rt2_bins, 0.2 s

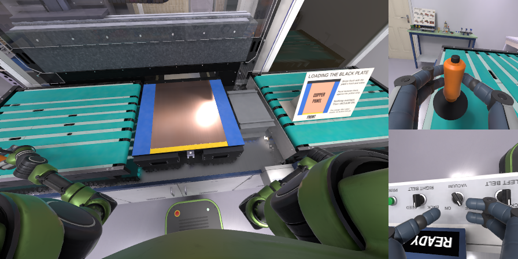R 176 -651 137, -31 -14 -94, -3 99 -14, 36, tips 0 -27 129, 12 26 130, -12 26 130. L 431 865 269, 3 98 -17, 100 -3 0, 22, tips 0 20 145, 12 -19 146, -12 -19 146. Base. Camera 103 -7 842, 56 -6 -83, -11 -99 0

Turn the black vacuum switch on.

0 128 128 127 128 128 128 182 128 128 128 128 128 128 128 128 128 128 128 128 128 128 128 240 128 128 128 128 128 128 128 128 128 128 128 128
